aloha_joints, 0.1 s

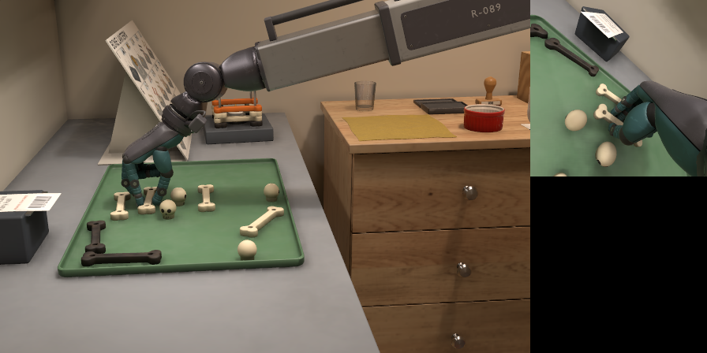R joints -19 75 184 9 -39 -14, 750 272 20, 0 1 -100, 89 46 0, 12, tips 15 34 123, 24 61 123, 6 61 124, -9 32 79, -18 32 70. Torso joints 709. Base. Camera 110 1231 431, 38 -87 -31, -92 -39 -2
[-0.324, 1.313, 0.184, 0.161, -0.675, -0.239, 0.13, 0.015, 0.034, 0.123, 0.024, 0.061, 0.123, 0.006, 0.061, 0.124, -0.009, 0.032, 0.079, -0.018, 0.032, 0.070, 0.709, 0.000, 0.000, 0.000]

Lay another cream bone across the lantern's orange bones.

[-0.324, 1.313, 0.184, 0.161, -0.676, -0.239, 0.00, 0.015, 0.040, 0.121, 0.024, 0.058, 0.122, 0.006, 0.056, 0.122, -0.009, 0.031, 0.078, -0.018, 0.033, 0.071, 0.709, 0.000, 0.000, 0.000]
